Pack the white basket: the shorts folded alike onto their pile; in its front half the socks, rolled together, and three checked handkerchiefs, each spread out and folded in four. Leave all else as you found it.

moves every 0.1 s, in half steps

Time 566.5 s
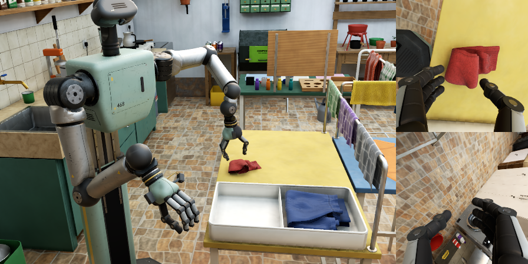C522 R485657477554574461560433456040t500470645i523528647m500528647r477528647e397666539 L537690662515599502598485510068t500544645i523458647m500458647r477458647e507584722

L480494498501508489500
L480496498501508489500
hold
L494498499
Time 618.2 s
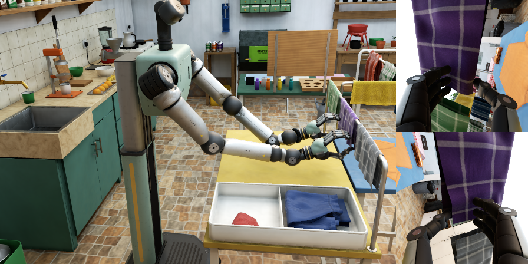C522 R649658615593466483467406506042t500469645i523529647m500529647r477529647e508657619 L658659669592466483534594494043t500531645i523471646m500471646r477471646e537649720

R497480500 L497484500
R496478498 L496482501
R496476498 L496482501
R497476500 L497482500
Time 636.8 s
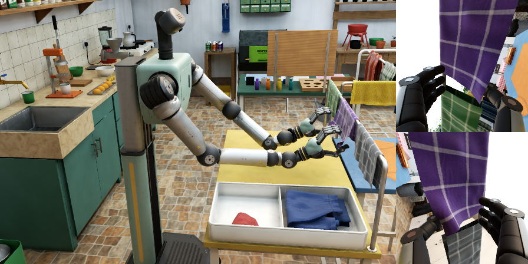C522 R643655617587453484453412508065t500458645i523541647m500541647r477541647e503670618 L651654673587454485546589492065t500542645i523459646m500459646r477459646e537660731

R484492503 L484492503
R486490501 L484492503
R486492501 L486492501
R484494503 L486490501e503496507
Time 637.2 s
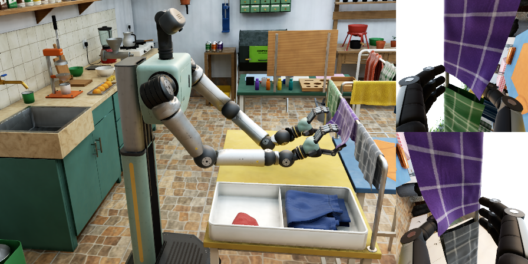C522 R639654618587453485454412508065t500458645i523541647m500541647r477541647e500672618 L647653674587454485546589492065t500542645i523459646m500459646r477459646e536660734

R484492503 L486490501
R490494500 L490494500
hold
hold
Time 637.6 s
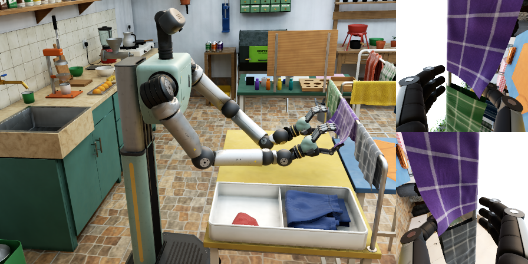C522 R638653618587453485453412508065t500458645i523541647m500541647r477541647e498673618 L646652674587454485546589492065t500542645i523459646m500459646r477459646e536660736

hold
L497496500
hold
hold
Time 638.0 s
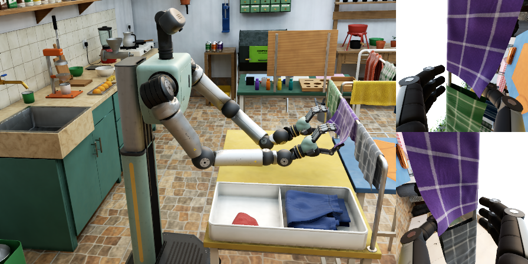C522 R638653618587453484453412508065t500458645i523541647m500541647r477541647e498673618 L646652674587454485546589492065t500542645i523459646m500459646r477459646e536660736

hold
hold
hold
hold
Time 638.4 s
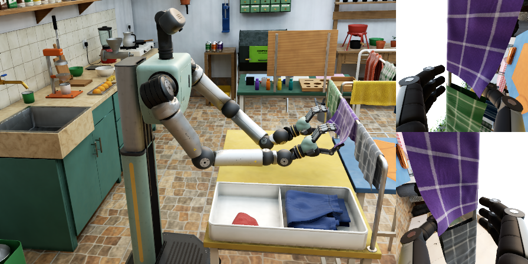C522 R638653618587453484453412508065t500458645i523541647m500541647r477541647e498673618 L646652674587454485546589492065t500542645i523459646m500459646r477459646e536660736

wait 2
R499500498t500502500i500498500m500498500r500498500 L499500498t500498500i500502500m500502500r500502500
R499502498501500502500t500505500i500495500m500495500r500495500 Lt500495500i500505500m500505500r500505500
R500502497 L500502500
R500502497500500503500t500505500i500495500m500495500r500495500 L500502500500500503500t500495500i500505500m500505500r500505500
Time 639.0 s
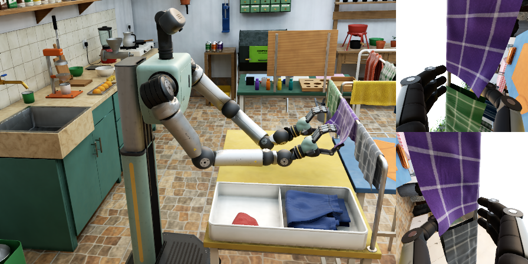C522 R638654618587453484454411508059t500461645i523537647m500537647r477537647e498673618 L646653674587454485546589492059t500539645i523463646m500463646r477463646e536660735

R500502500t500505500i500495500m500495500r500495500 L500502497t500495500i500505500m500505500r500505500
R500502500501500502500t500505500i500495500m500495500r500495500 L500502500501500502500t500495500i500505500m500505500r500505500
R500500500501500502500t500505500i500495500m500495500r500495500 L500502500501500502500t500495500i500505500m500505500r500505500
R499500498t500505500i500495500m500495500r500495500 L500502500t500495500i500505500m500505500r500505500
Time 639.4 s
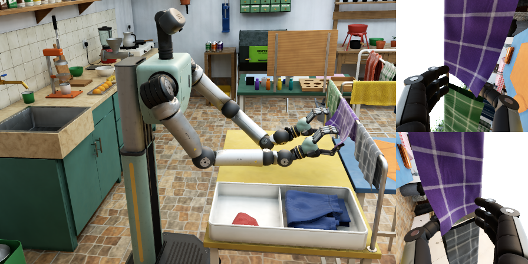C522 R639655618588455484456411508049t500466645i523532647m500532647r477532647e498673618 L647654674588455484544589492049t500534645i523468646m500468647r477468647e536660736

R499502498500500503500t500505500i500495500m500495500r500495500 L500502497t500494500i500505500m500505500r500505500
R500502497t500505500i500495500m500495500r500495500 L500502497500500503500t500494500i500505500m500505500r500505500
R502502499t500505500i500495500m500495500r500495500 L499500498t500494500i500505500m500505500r500505500
R500502500501500502500t500505500i500495500m500495500r500495500 L500500500501500502500t500494500i500505500m500505500r500505500
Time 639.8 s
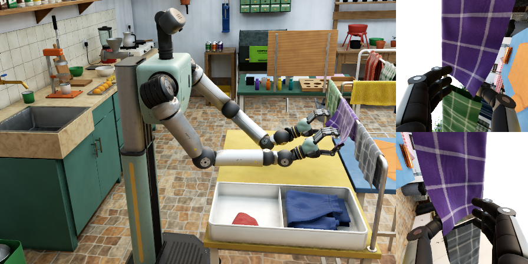C522 R639656618589456484457410508038t500471645i523526647m500526647r477527647e498673618 L647655673589457485543590492037t500528645i523473646m500473647r477474647e536660735

R500502500t500505500i500495500m500495500r500495500 L500502500501500502500t500494500i500505500m500505500r500505500
R499502498501500502500t500505500i500495500m500495500r500495500 L500502500t500494500i500505500m500505500r500505500
R499502498500500503500t500505500i500495500m500495500r500495500 L500502500501500502500t500494500i500505500m500505500r500505500
R499502498t500505500i500495500m500495500r500495500 L499502498t500494500i500505500m500505500r500505500
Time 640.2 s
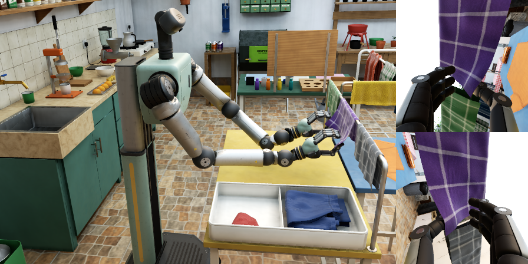C522 R640657618589458484459409507027t500476645i523521647m500521647r477521647e498673618 L648656674589458484542591493025t500522645i523479646m500479647r477479647e536660735

R499502498t500505500i500495500m500495500r500495500 L499502498500500503500t500494500i500505500m500505500r500505500
R500502500501500502500t500505500i500495500m500495500r500495500 L500502497t500494500i500505500m500505500r500505500
R500502500t500505500i500495500m500495500r500495500 L500500500t500494500i500505500m500505500r500505500
R499502498501500502500t500505500i500495500m500495500r500495500 L499500498501500502500t500494500i500505500m500505500r500505500
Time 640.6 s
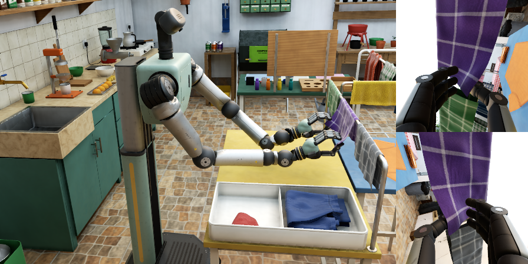C522 R640658618590459484460409507016t500482645i523515647m500515647r477515647e499673618 L648657673590459484540591493013t500515645i523485647m500485647r477485647e536660735

R500502497500500503500t500505500i500495500m500495500r500494500 L500502500t500494500i500505500m500505500r500505500
R500502500t500505500i500495500m500495500r500494500 L500502500t500494500i500505500m500505500r500505500
R500502500501500502500t500505500i500495500m500495500r500494500 L499502498500500503500t500494500i500505500m500505500r500505500
R499502498t500505500i500494500m500495500r500494500 L499502498t500494500i500505500m500505500r500505500
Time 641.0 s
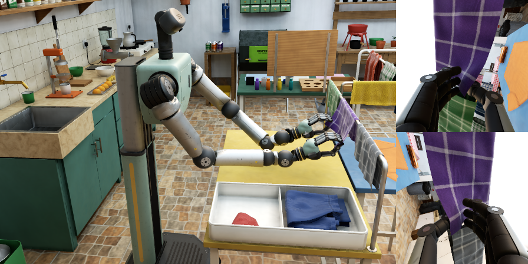C522 R641659617590461484461408507005t500487645i523510647m500510647r477509647e499673619 L649658673591461484539592493001t500509645i523490647m500490647r477490647e536660735

R499502498500500503500t500505500i500494500m500495500r500494500 L500502500t500494500i500505500m500505500r500505500
R499502498t500505500i500494500m500495500r500494500 Lt500494500i500505500m500506500r500505500
Rt500505500i500494500m500494500r500494500 L499500498501500502500t500494499i500505500m500507499r500505500
R497498500501500502500t500506499m500493499 Lt500497499i500505500m500503499r500505500
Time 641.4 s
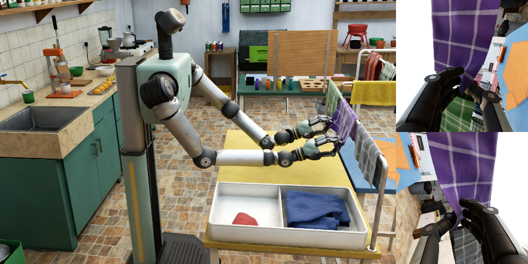C522 R641659617591462484462408507000t500490646i523503647m500507648r477502647e499673618 L649659673591461484538592493000t500507647i523496647m500491649r477496647e536660735

Rt500503499i500499499m500496498r500498499 Lt500492496i500502499m500506497r500502499
Rt500507497i500497498m500493497r500497498 L497496500t500489495i500502499m500509497r500503499
Rt500511495i500496498m500491496r500496498 Lt500486493i500503498m500511496r500503498
Rt500512494i500495498m500490496r500496498
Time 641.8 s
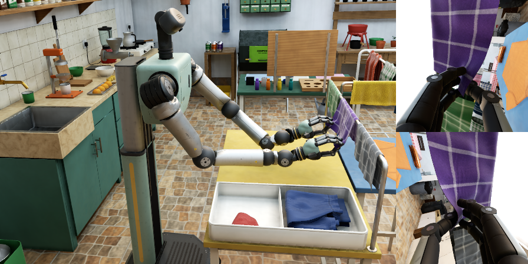C522 R641659617591463484463407506000t500490646i523500646m500508648r477499646e499673619 L649659673591462484538592494000t500505646i523499646m500490649r477500646e536660735

Rt500512495
hold
Ri500499500
hold
L499498498
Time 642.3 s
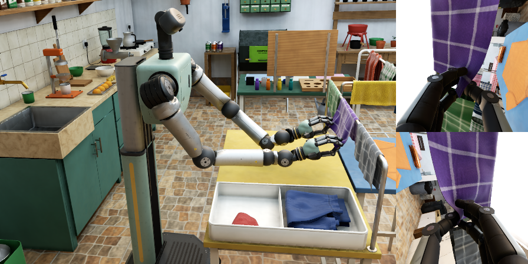C522 R641659617591463484463407506000t500492646i523497645m500509649r477496645e499673619 L649659673591462484538592494000t500504645i523501645m500488649r477501645e536660735

hold
L499498498
hold
hold
hold
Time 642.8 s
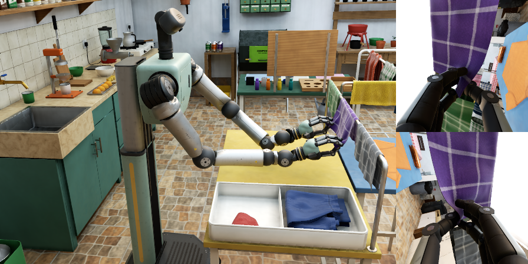C522 R641659617591463484463407506000t500492646i523496645m500509649r477496645e499673619 L650659673591462484538592494000t500504645i523501645m500488649r477501645e536660735

Re511496478
Re516494462
Re520490461
Re521488465
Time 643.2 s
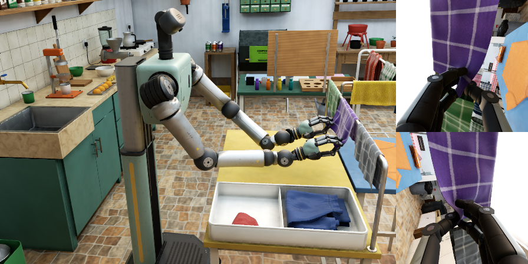C522 R641660618591463484463407506000t500492646i523496645m500509649r477496645e501672612 L650659673591462484538592494000t500504645i523501645m500488649r477501645e536660735

Re521486468
R499498498e522484470
Re523482471
Re524480473
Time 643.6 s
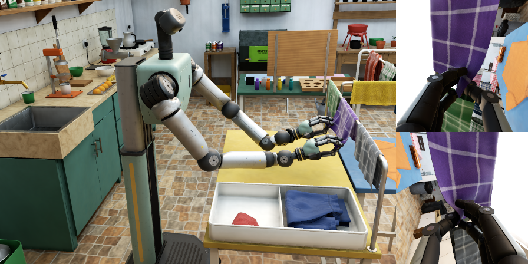C522 R641660617591463484463407506000t500492646i523496645m500509649r477496645e505669605 L650659673591462484538592494000t500504645i523501645m500488649r477501645e536660735

R496496498e524478476
Re525478477
Re528476480
Re526476484
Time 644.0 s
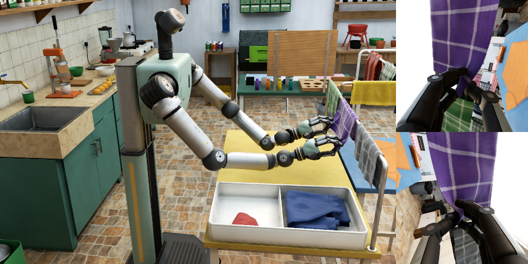C522 R641660617591463484463407506000t500492646i523496645m500509649r477496644e510665599 L650659673591462484538592494000t500504645i523501645m500488649r477501645e536660735

R497494500e523476484 L494496499498500501500
R483482501500500503500e507488467 L484484503499500506500
R470468504501500507500 L474470506502500509500
R464462506502500509500 L468462505502500509500
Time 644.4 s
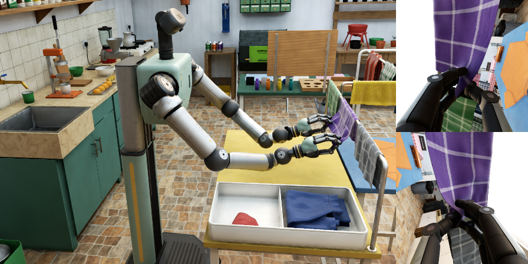C522 R639657617592464484465407506000t500492646i523496645m500509649r477496644e510662591 L648657673592465484535594493000t500504645i523501645m500488649r477501645e535660741

R464460506502500509500 L467462503502500509500e504484543
R468462505502500509500 L471462505502500509500
R471460505502500509500 L475460504502500509500
R475458504501500507500 L478460505502500509500
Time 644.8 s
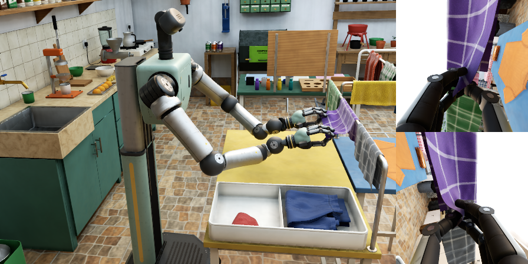C522 R631648619595472483473404505000t500492646i523496645m500509649r477496644e507662582 L641648674595472484527596495000t500503645i523501645m500488649r477501645e535656750

R478458505501498507500 L477458503501500507500t500490495
R480456503501498507500e502486478 L478458502501500507500
R478454502501500507500e505486481 L481456502501500507500
R480454503502500506500e504490486 L483454504501500507500
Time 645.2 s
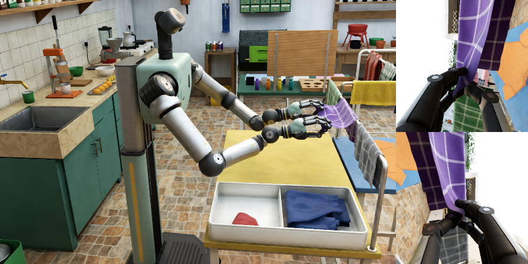C522 R627639620596478484478402504000t500492646i523496645m500509649r477496644e506660577 L637639675596478483521598496000t500503645i523501645m500488649r477501645e536654755

R481456502502500506500e505490491 L483454504502500506500
R481452502501500507500 L481452502502500506500
R483450504501500507500 L481452502501500507500
R484450503502500506500 L484450503501500507500
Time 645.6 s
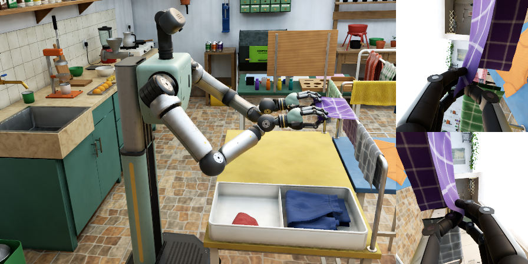C522 R623629620597484484484401503000t500492646i523496645m500509649r477496644e507658575 L633629676597484483516599497000t500503645i523501645m500488649r477501645e537650759

R484452503502500506500 L486450501501500507500e513478510
R486452501501502507500 L486452501501500507500
R488450502501502507500 L487450503502500509500
R487450503502500509500e520480499 L487448503502500509500
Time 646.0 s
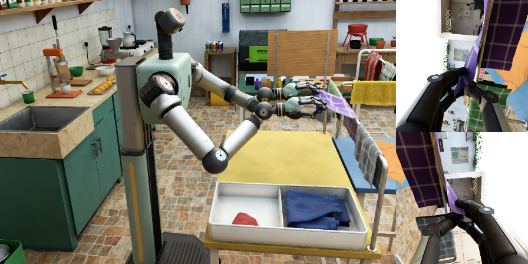C522 R621619621598489483489401502000t500492646i523496645m500509649r477496644e510656575 L631619676598490483510599498000t500503645i523501645m500488649r477501645e539646761

R487452503502500509500e522478498 L488450502501500507500
R488452502502500509500 L489452499501500507500
R488452502502500509500 L490452500502500509500
R488450502502500509500 L489450499502500509500
